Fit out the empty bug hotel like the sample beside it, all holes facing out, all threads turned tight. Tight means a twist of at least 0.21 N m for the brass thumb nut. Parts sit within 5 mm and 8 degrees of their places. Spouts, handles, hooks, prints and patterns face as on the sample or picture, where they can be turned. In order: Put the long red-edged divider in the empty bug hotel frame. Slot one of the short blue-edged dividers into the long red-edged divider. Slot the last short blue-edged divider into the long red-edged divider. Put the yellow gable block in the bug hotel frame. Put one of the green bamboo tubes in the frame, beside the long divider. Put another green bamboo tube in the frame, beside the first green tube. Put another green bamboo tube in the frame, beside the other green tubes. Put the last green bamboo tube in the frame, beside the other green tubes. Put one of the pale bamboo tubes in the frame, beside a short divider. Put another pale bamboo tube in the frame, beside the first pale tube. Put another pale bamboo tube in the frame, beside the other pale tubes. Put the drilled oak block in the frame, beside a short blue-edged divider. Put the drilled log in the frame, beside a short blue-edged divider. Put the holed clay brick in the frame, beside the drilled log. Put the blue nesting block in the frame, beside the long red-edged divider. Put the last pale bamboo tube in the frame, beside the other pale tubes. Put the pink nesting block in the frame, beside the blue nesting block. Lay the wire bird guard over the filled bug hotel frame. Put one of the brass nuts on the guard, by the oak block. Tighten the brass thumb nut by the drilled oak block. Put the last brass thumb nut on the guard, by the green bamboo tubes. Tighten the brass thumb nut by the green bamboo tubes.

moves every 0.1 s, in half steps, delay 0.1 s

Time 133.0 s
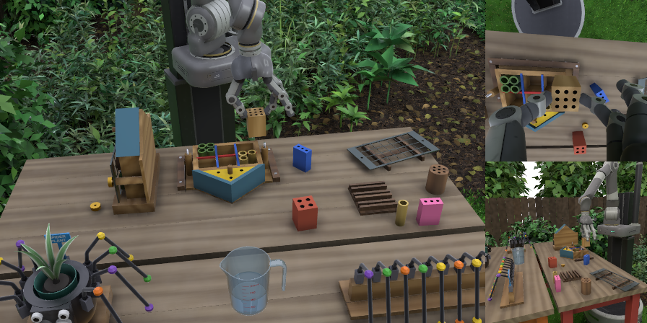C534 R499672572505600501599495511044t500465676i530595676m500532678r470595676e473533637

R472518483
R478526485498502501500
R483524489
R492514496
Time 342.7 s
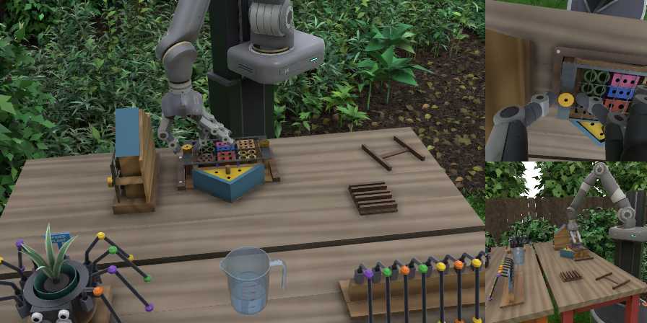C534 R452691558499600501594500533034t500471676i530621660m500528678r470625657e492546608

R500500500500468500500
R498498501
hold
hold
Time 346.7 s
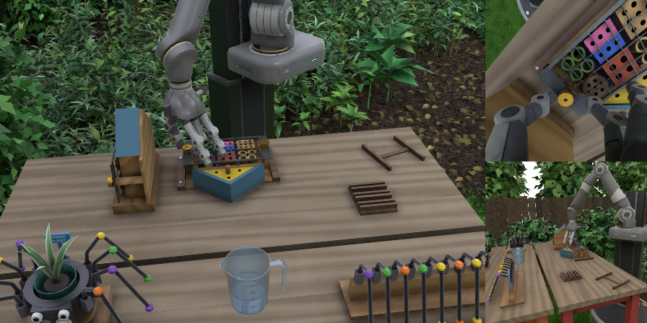C534 R452691558500600500589500455032t500471676i530615665m500526678r470614665e491546609

R500500500501394502500i500507494r500507494
R500500500502396499500r500504496
R498500501502416499500
R500500500500440500500i500501499r500502499
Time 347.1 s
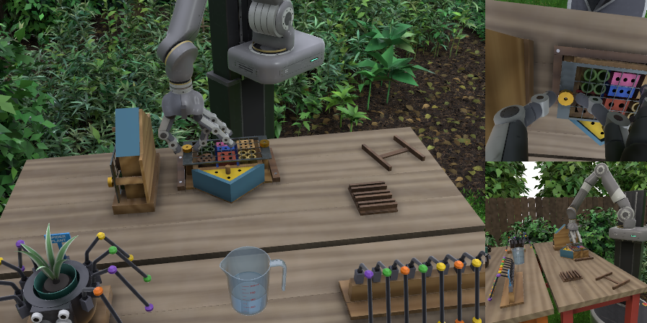C534 R452691558499600500595500533034t500470676i530624658m500527678r470623658e486546612

R502500499500468500500
R501500502500490500500
hold
R500500500
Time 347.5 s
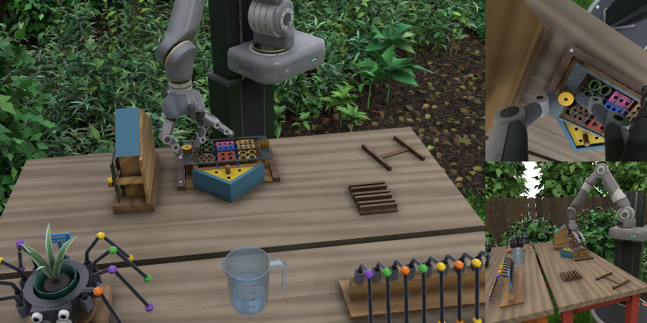C534 R452691558499600500585501552034t500470676i530624657m500527678r470625657e485546613

Rt500504500m500496500
Rt500505500
R500500500500502500500t500505500m500496500
R500500500499502498500t500501500m500499500
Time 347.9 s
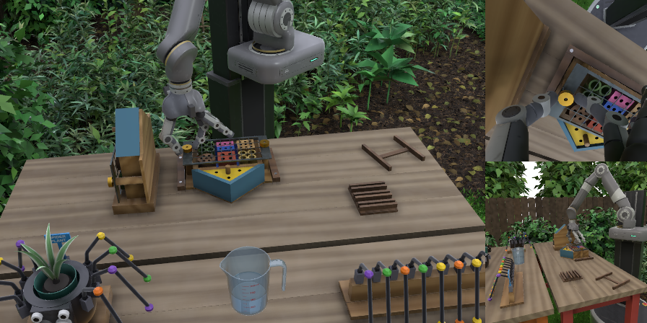C534 R452691558499600500586501551026t500474676i530624657m500524678r470625657e485546613

R500500500499502498500t500504499i500498502m500494499r500499501
Rt500509497i500494505m500486495r500495504
R500500500500506500500t500514495i500493506m500479492r500492507
R498500501500524500500i500492506r500493506
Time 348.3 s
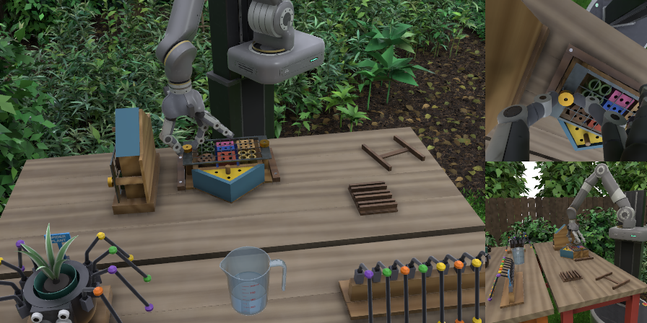C534 R452691558500600500587500549022t500476675i530620661m500521677r470620661e485546613

R498498501500548500500t500514495i500492506m500480492r500492506
R500498500500576500500i500492506r500491506
R500498500500598500500i500492505r500493505
R500498500500604500500i500492505r500492505
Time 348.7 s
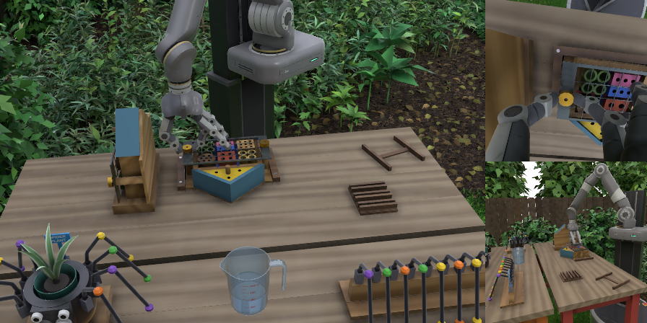C534 R452691558500600500600500496021t500477675i530610668m500521677r470611668e488546610

R501498502500606500500i500492505r500492505
R501498502500608500500i500492505
R500498500500608500500i500492504r500495503
R500498500502606499500
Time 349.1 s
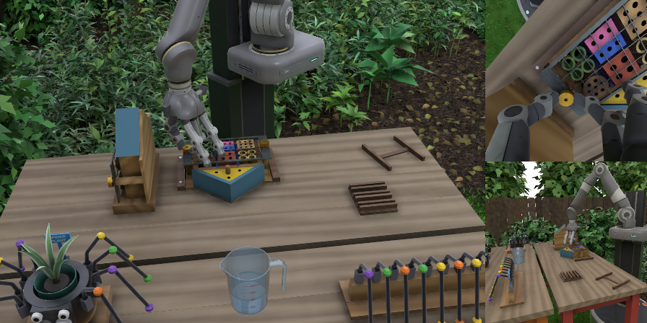C534 R452691558500600500564500423021t500477675i530600674m500521677r470603673e494546607

R501498502502606499500e532504479
R501498502500606500500i500497501r500498501
R501498502500602500500
R500498500500584500500
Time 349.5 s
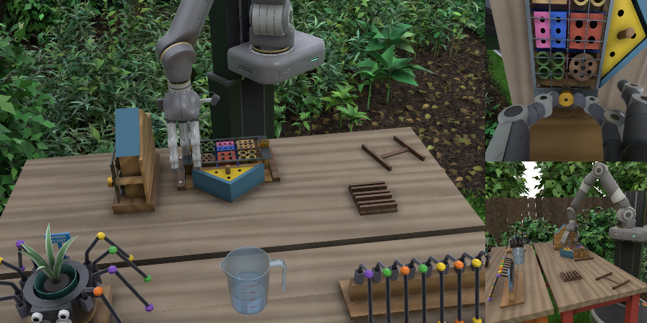C534 R452691558501600500488500401021t500477675i530595676m500521677r470600674e500548602

R500498500500560500500
R501498502500530500500
R500498500500508500500
hold
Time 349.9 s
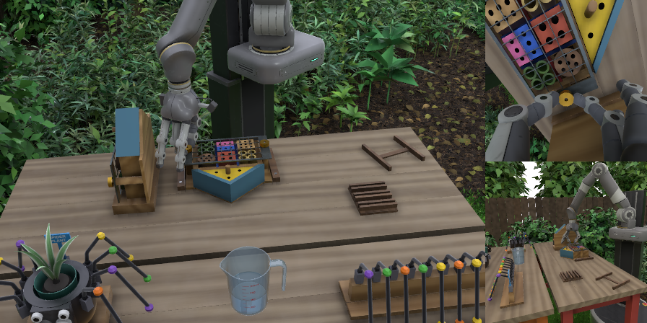C534 R452691558501600500460500408021t500477675i530595676m500521677r470600675e502548601

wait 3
R500496500
hold
hold
Rt500506498m500490497
R500496500501498502500t500499500m500499500
R500496500501478502500t500499500m500501500
R501498502500450500500t500498500m500502500
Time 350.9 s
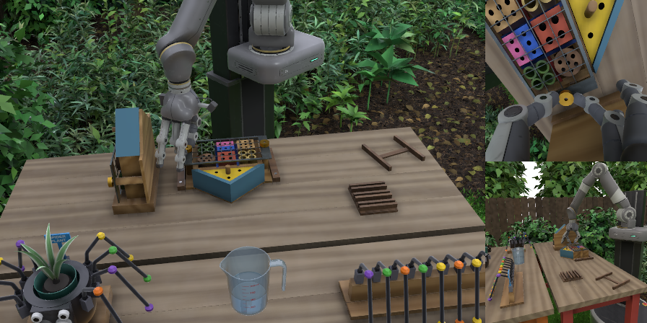C534 R452691558500600500463500407024t500475676i530595676m500522678r470600675e502548601

R501498502500422500500t500497500m500503500
R500500500500402500500m500502499
R500502500502394499500
R500500500503394501500t500498500i500514493m500502500r500512493
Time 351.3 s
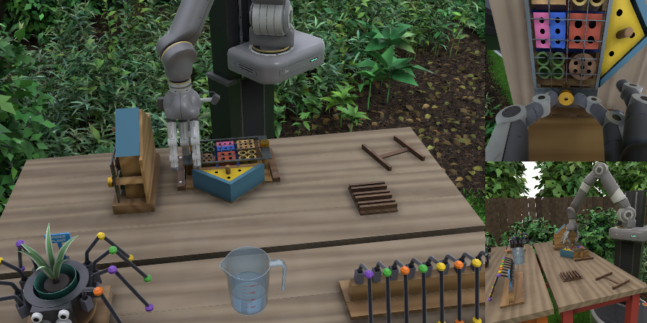C534 R452691558500600500526500404029t500472676i530595676m500525677r470600675e497547605

R500500500500394500500i500517491r500518488
R501500502500394500500i500516490m500502501r500518488
R498500501500394500500t500499500i500516489
R500500500500394500500i500513490r500508493
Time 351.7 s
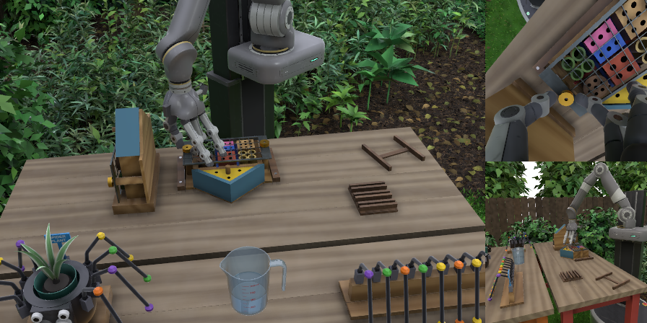C534 R452691558499600500589501455033t500471676i530612667m500527678r470618663e491546609

R500500500500392500500i500509493r500505495
R500498500500396500500i500503497r500504496
R500500500500416500500i500504496
R500500500502440499500
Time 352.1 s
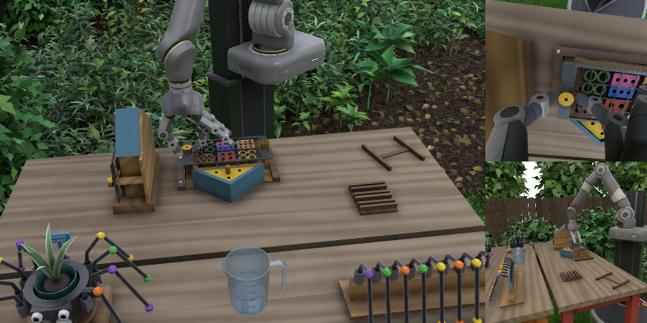C534 R452690558499600500595501533033t500471676i530622660m500527678r470624658e486546612

R502500499502468499500i500504496
R500500500500490500500
hold
hold
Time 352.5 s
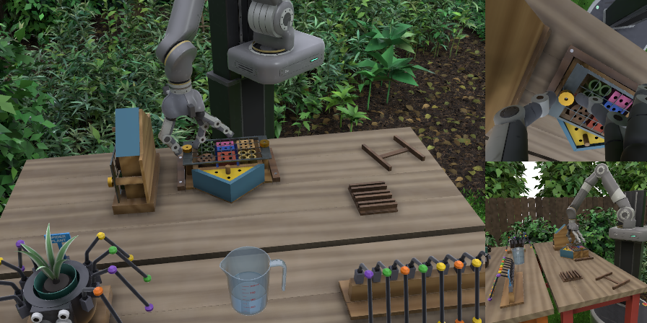C534 R452691558499600501585500552033t500471676i530621660m500527678r470624657e485546613

Rt500504500i500503497m500496500
R500500500499502498500t500505500m500495500
R501500502499504498500m500495500
Rt500501500i500504496m500499500
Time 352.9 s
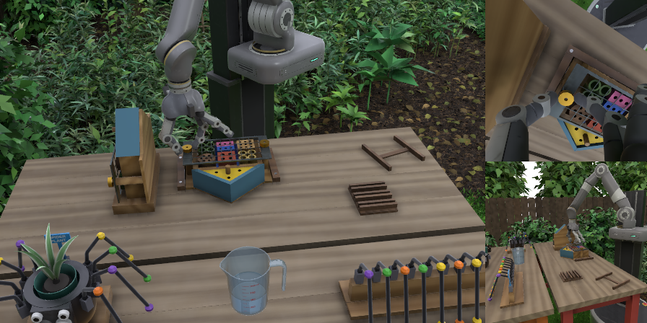C534 R452691558500600500586500551026t500474676i530620661m500523678r470624657e485546613

Rt500504499i500503497m500493498r500499501
R500500500500506500500t500509497i500499500m500485495r500495504
R500500500500524500500t500512496i500496503m500482493r500492506
R500500500500548500500t500512496i500494504m500483493r500492506
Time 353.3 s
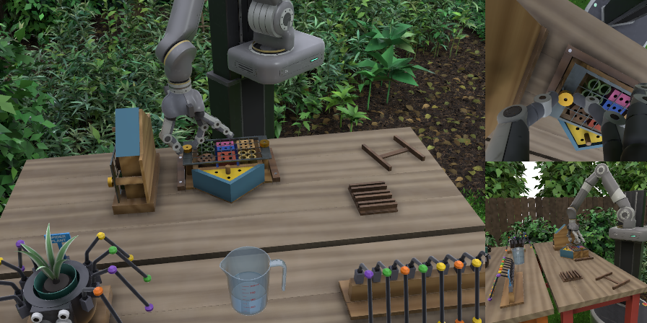C534 R452691558500600500590500543022t500476675i530615665m500521678r470620661e486546613

R500500500500576500500t500512495i500496503m500481492r500492506
R500500500500596500500i500498501r500492505
R500498500500606500500t500514495m500480492r500492505
R500498500500608500500t500513496i500501499r500492505
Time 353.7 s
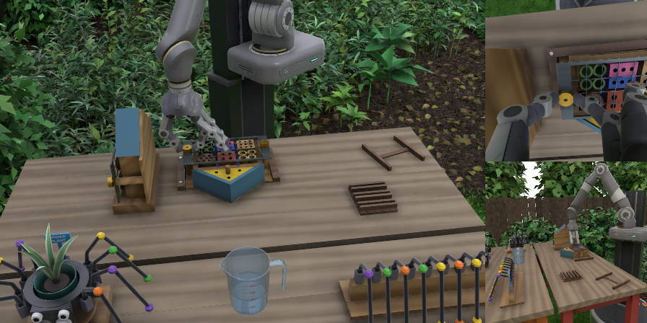C534 R452691558500600500597500475021t500476675i530605672m500520677r470610667e490546610

R500498500500606500500
R500498500500606500500r500494504
R498500501500606500500i500504497r500494504
R499498503500608500500r500494504
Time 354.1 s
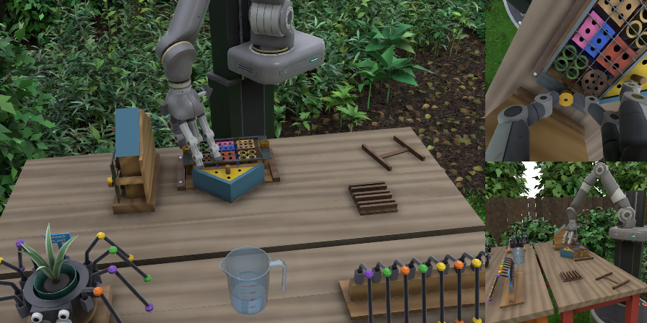C534 R452691558500600500547499412021t500477675i530603673m500521677r470602672e495547606

R499498503502608499500r500493504
R501500502502602499500e532506476
R501500502500582500500
R501498502500560500500
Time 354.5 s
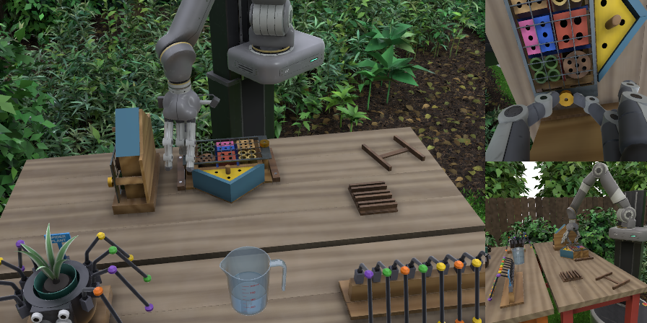C534 R452691558500600499474500404021t500477675i530602674m500521677r470596676e501548602

R499498503500532500500
hold
hold
R499498503501500502500t500509497i500505497m500484494r500499500
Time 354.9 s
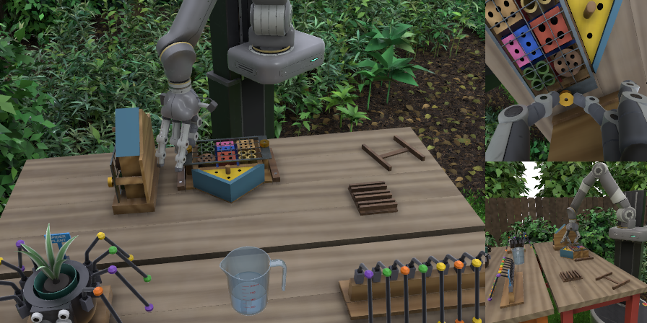C534 R452691558500600499460499408021t500477675i530602674m500521678r470596676e503548601

R501498502503496501500t500503499i500502499m500494498
R501500502503474501500t500499500i500501500m500501500r500501500
R499500503500448500500t500498500i500499501m500502500r500501500
R498498501500422500500t500497500m500502500
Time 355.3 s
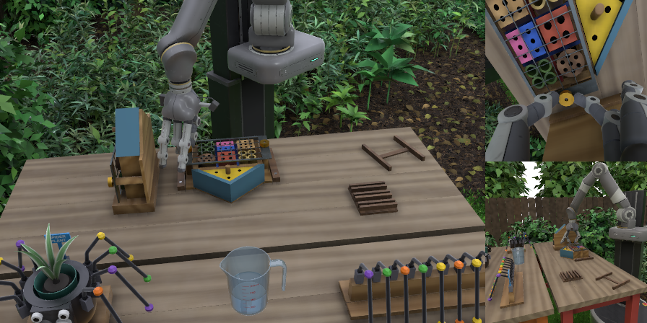C534 R452691558500600500478500402025t500476675i530603674m500524678r470596676e501548602

R500500500500402500500t500496500m500502500
R502500499500394500500i500504497m500502500r500505497
R500500500500394500500i500509494r500513493
R500500500500392500500t500498500i500515490r500517490
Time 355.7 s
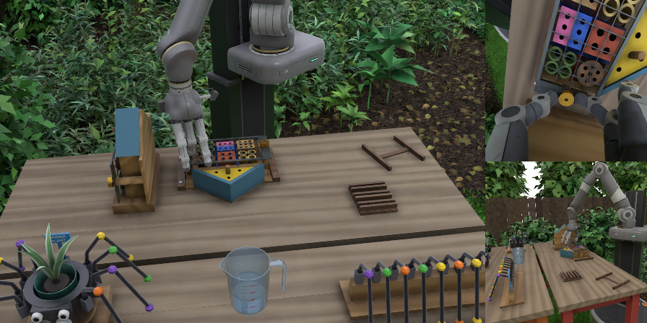C534 R452691558500600500554500416031t500472675i530601674m500526678r470601673e496546606

R500500500500392500500i500521485m500501500r500516490
R500500500500394500500i500516488r500515489
R500500500501394502500i500507494r500511491
R500500500501394502500i500506495r500507494
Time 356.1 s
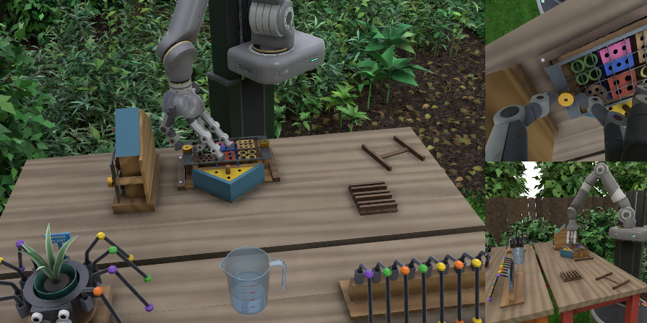C534 R452691558499600500599501484034t500471676i530619662m500527678r470621660e490546610

R500500500502398499500i500505495
R500498500502416499500r500502498
R500500500500438500500i500502498
R500500500500468500500i500503497
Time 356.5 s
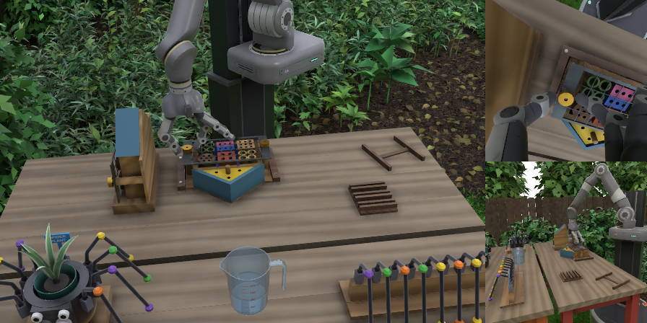C534 R452691558499600500588501548034t500471676i530620661m500527678r470624657e486546613

Ri500503497
R500500500500500500500i500505496
Ri500503497
Rt500503500i500505496m500496500
Rt500504500m500495500
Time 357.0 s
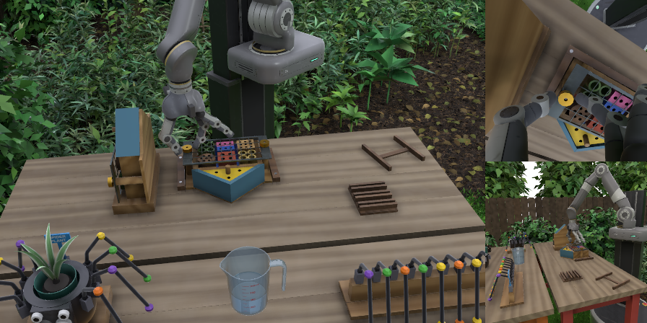C534 R452691558499600500586501552033t500471676i530621661m500527678r470624657e486546613

R502500499499502498500t500504500m500495500
Rt500504500m500496500
Rt500502500i500502498m500496499
R500500500500502500500t500507498i500499501m500488496r500496504
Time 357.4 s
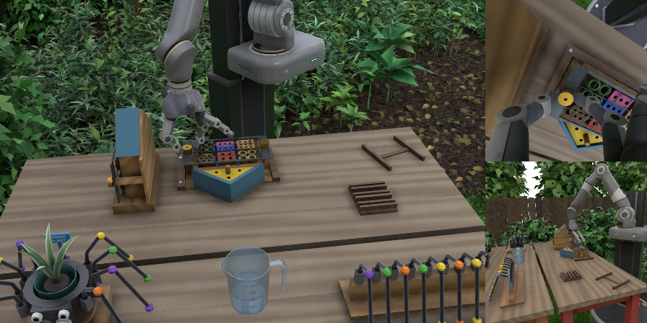C534 R452691558500600500586500551025t500474676i530623659m500522678r470624657e485546613

R500500500500506500500t500512496i500495504m500481492r500493506
R500500500500524500500t500513495i500492507m500480491r500493506
R500500500500548500500t500514495i500492507m500479492r500492506
R500500500500576500500i500492506r500492506
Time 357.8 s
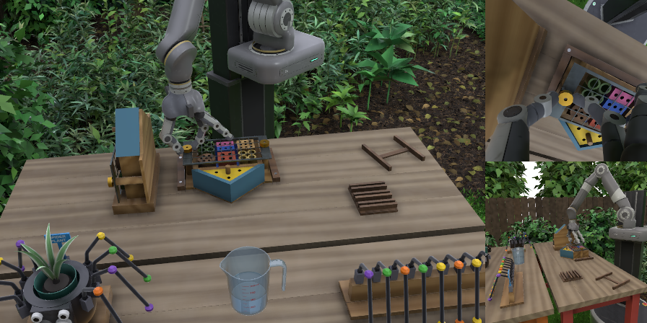C534 R452691558500600500592500538021t500476675i530616664m500520677r470618663e486546612

R500498500500596500500i500494505r500492506
R500498500500604500500r500492505
R500500500500606500500i500498501r500492505
R501500502500606500500i500497502r500492505
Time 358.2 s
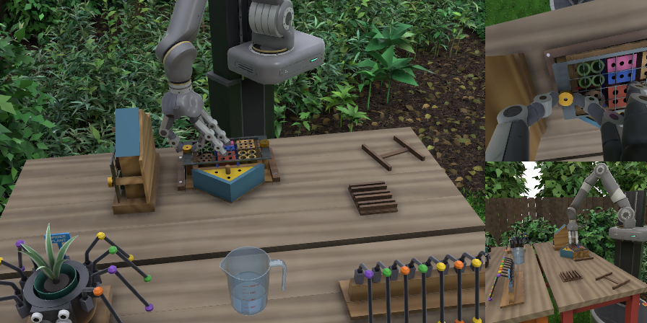C534 R452691558500600500594500466021t500476675i530609670m500520678r470608670e491546608

R501500502500606500500i500496503r500492505
R501500502502608499500
R501498502502606499500i500499500r500497501
R501500502500606500500i500502498
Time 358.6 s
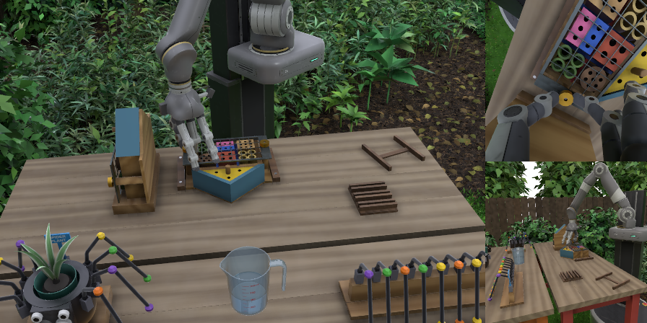C534 R452691558500600500538500407021t500476675i530605672m500520678r470600675e497547604

R501500502500604500500i500502498r500499500
R501498502500584500500i500497502r500497501
R501500502500558500500i500494503r500496502
R501500502500530500500
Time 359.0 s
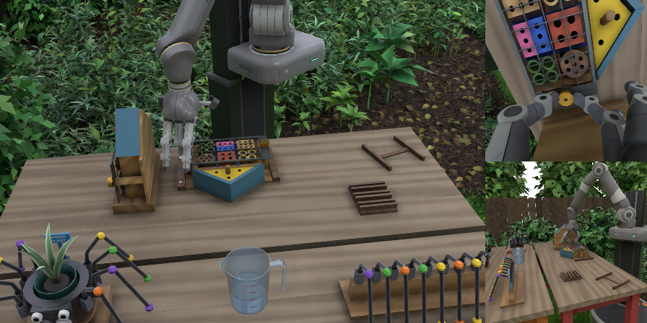C534 R452691558500600499469500405021t500476675i530605672m500520678r470597675e501548601

hold
R501498502502500499500i500496502
hold
hold
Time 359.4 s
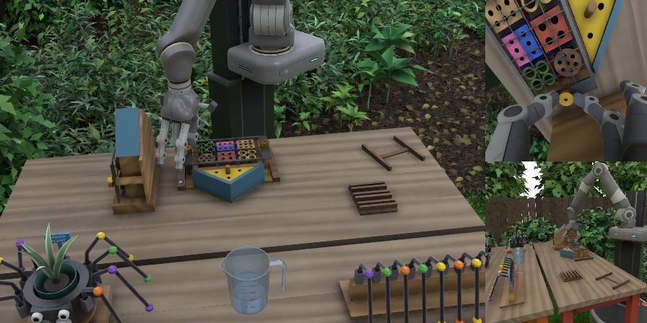C534 R452691558501600500460500408021t500477675i530599675m500521678r470595677e502548601

R501498502501500502500t500509497m500484494
R501500502501496502500t500503499i500501500m500494498
R501500502501476502500t500499500i500501499m500501500
R501498502500450500500t500498500i500501499m500502500
